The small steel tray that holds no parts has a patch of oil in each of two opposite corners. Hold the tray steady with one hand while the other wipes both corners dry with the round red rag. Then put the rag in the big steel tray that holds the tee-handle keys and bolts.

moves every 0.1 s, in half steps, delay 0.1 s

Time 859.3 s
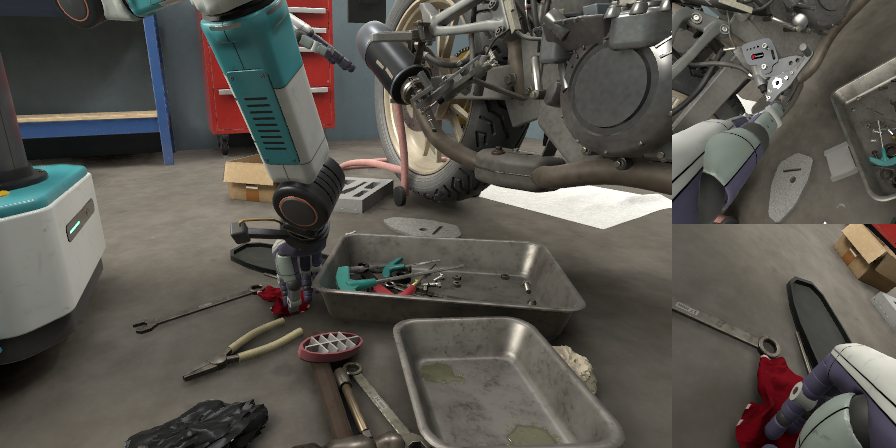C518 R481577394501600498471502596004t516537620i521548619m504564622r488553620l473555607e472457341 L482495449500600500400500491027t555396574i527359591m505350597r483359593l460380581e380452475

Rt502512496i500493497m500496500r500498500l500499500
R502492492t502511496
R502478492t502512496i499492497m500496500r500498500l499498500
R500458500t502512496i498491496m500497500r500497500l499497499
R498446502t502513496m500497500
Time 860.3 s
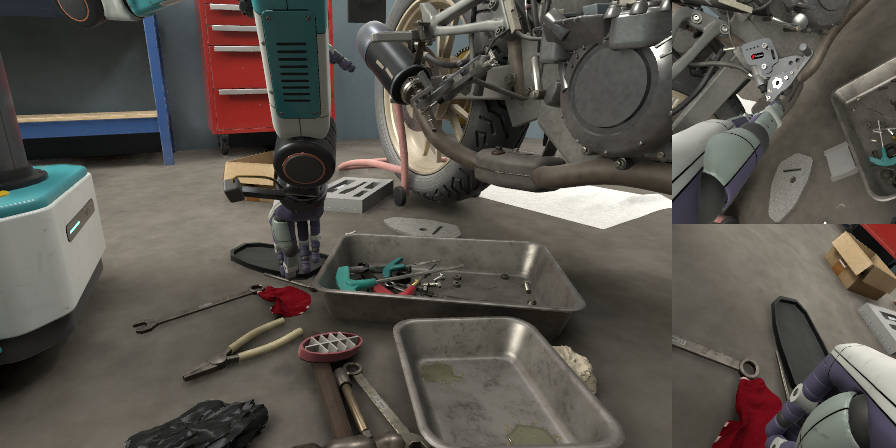C518 R481564393501600498471502596000t514541620i521549619m504556621r488550620l472552607e487447329 L482495449500600500400500491027t555396574i527359591m505350597r483359593l460380581e380452475

R496500499500510498500t501494501i500510503m500504501r500508500l500507501
R490502500500524498500t500492500i500511502m500506500r500510500l499511501
R486504499498530498500t500490500i500511502m500509500r500511500l500509500
R488506499499532496500t500492500i500508501m500507500r500509500l499510500
R488506497501532496500i500505500r500507500l501507500
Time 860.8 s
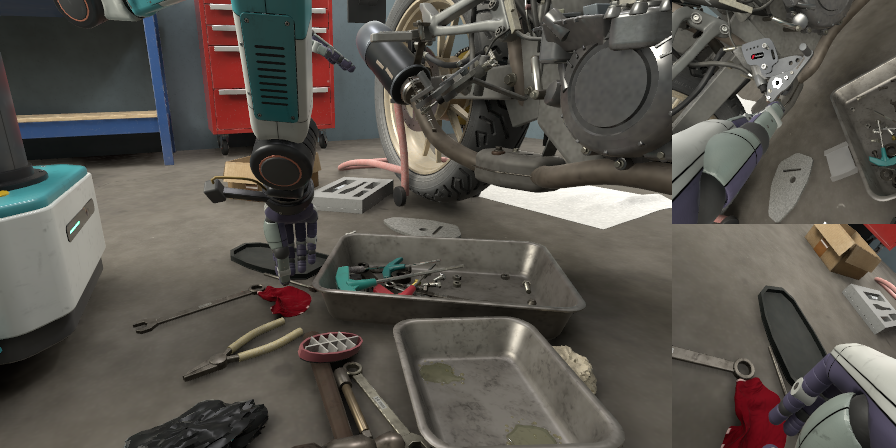C518 R479564393502600497488503599019t515531622i521565623m504565623r488563620l472565608e485447327 L482495449500600500400500491027t555396574i527359591m505350597r483359593l460380581e380452475

R486506499501532496500
R488506499499534496500m500501500
R487506501499534496500l500501500
R490508500501532496500l500500499
R490510500501532496500l500500499e464520496
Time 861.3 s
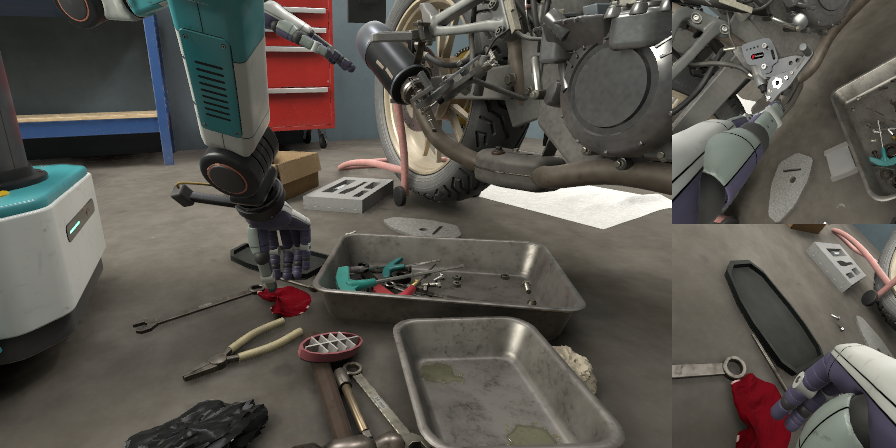C518 R476566393505600496521503598025t515528622i521568623m504568623r487569620l473571608e477452323 L482495449500600500400500491027t555396574i527359591m505350597r483359593l460380581e380452475

R492512498501532496500l500499500e465518501
R496512501501532496500l500500501e462518504
R498516500498530498500e461518508
R498518500498526498500e465518513
R500522498500518498500e472516516
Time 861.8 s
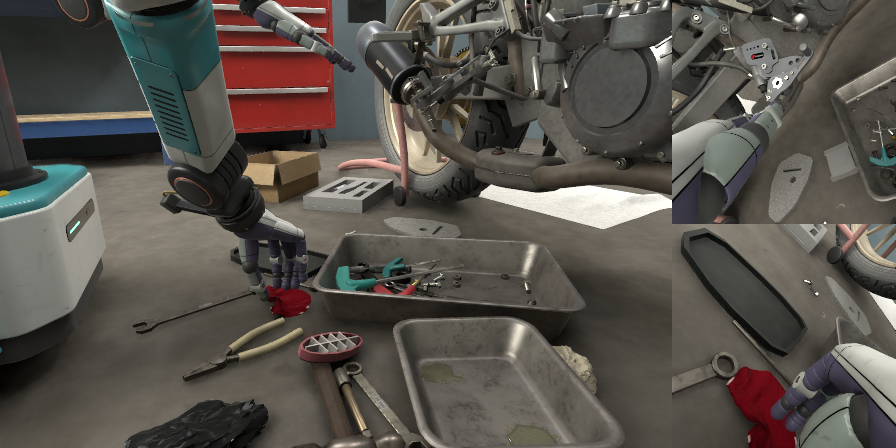C518 R474570392506600494549502587025t515527622i521568623m504568623r487569620l473570608e467457323 L482495449500600500400500491027t555396574i527359591m505350597r483359593l460380581e380452475

R504526499l499501500
R504522501
R504516499
R504512499l500501500
R502510500
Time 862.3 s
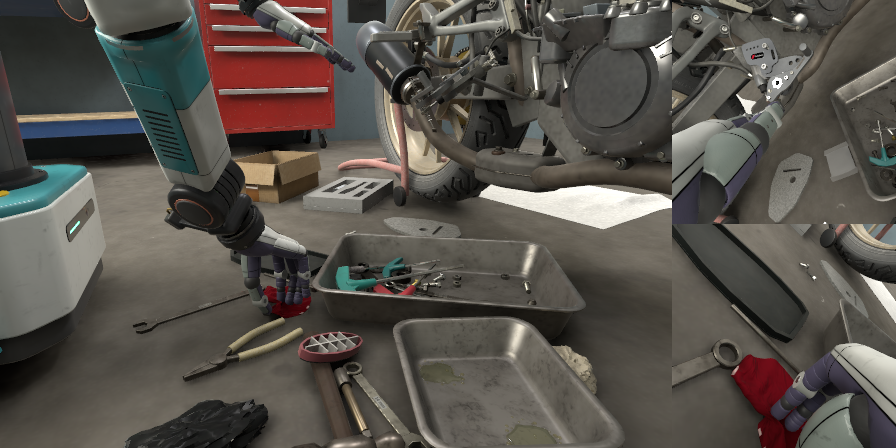C518 R475576392506600494553502585025t515527622i521568623m504568623r487569620l472571608e462460328 L482495449500600500400500491027t555396574i527359591m505350597r483359593l460380581e380452475

R498506500
R497504497498500500500
Rt500502500i500500501m500497500r500497500l500501500
R498506498t500504500i500498500m500495500r500494500l500499500
Rt500504500i500496500m500495500
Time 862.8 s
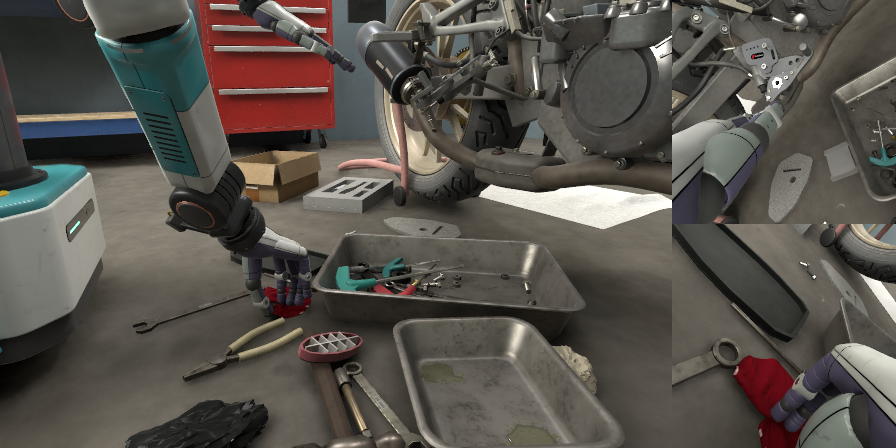C518 R476577393507600494553501585023t515528622i521566623m504567623r487567620l472572608e461460329 L482495449500600500400500491027t555396574i527359591m505350597r483359593l460380581e380452475

Rt500504500i500495499m500495500r500494500l500498500
Rt500504500m500495500r500494500l500497500
Rt500504500i500499500m500495500r500494500
Rt500505500i500501500m500495500r500494500l500497500
R499506496t500505500m500495500r500494500
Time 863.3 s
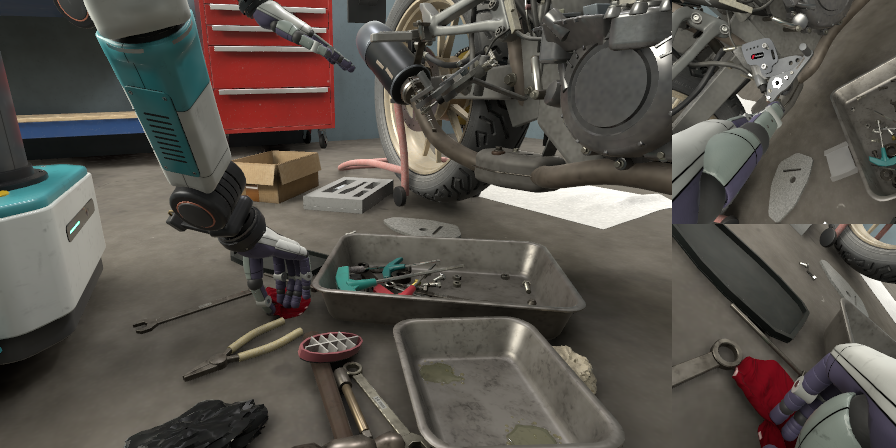C518 R476577393507600494553501585014t515532622i521564623m504559623r487557620l472569608e461460329 L482495449500600500400500491027t555396574i527359591m505350597r483359593l460380581e380452475

Rt500505500m500494500r500494500l500497500
Rt500506500m500494500r500494500l500495500
Rt500506499m500494499r500495500l500493500
R500506498t501507499m500495499l500493500
Rt501508499l500493499
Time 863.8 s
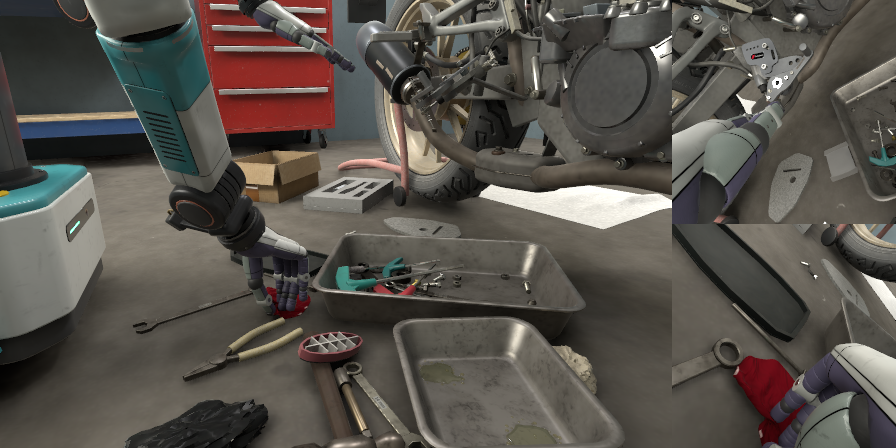C518 R475576392506600494553502585008t514535623i520566623m504550623r487548620l472561608e461460329 L482495449500600500400500491027t555396574i527359591m505350597r483359593l460380581e380452475

Rm500498500l500493499
Rt501509499
Rt501509499l500498500
Rt501510498l500497499
Rt501511498l500496499
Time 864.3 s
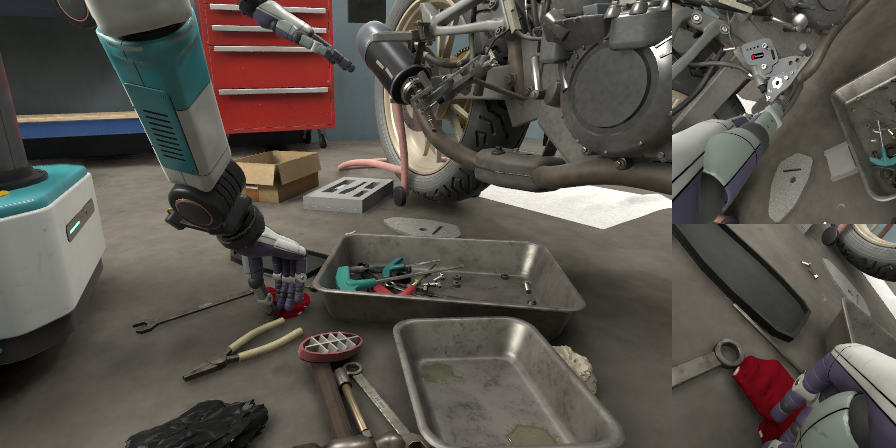C518 R475576392506600493553503585005t514536624i521566623m504548623r487548620l472554607e461460329 L482495449500600500400500491027t555396574i527359591m505350597r483359593l460380581e380452475

Rt501511498
Rt502511496i500497500m500498499r500504500l500502501
Rt503519493i500493499m500495498r500503500l500502501
Rt504525489i500489498m501493497
Rt504525489m501494497
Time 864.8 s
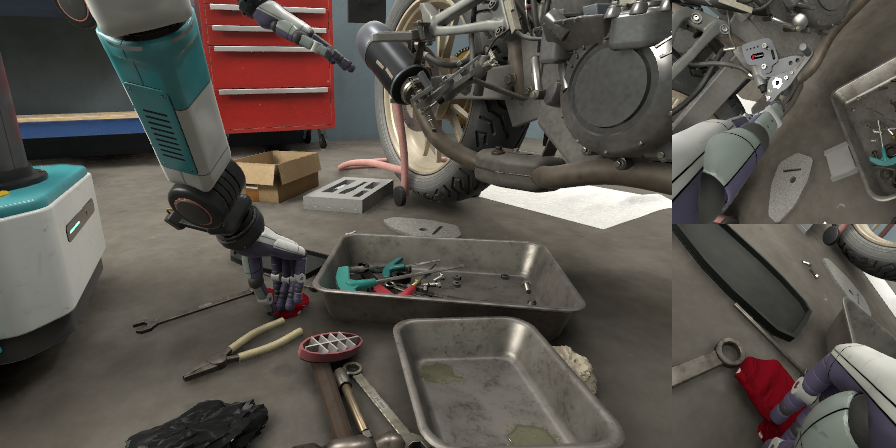C518 R475576392505600493553503585002t514538624i521562623m504548623r487550620l472552607e461460329 L482495449500600500400500491027t555396574i527359591m505350597r483359593l460380581e380452475

hold
Rt503525490i500496499r500498500l500499500
Rt503525489l500498500
R507506506
Rt503525489i500498499r500499500
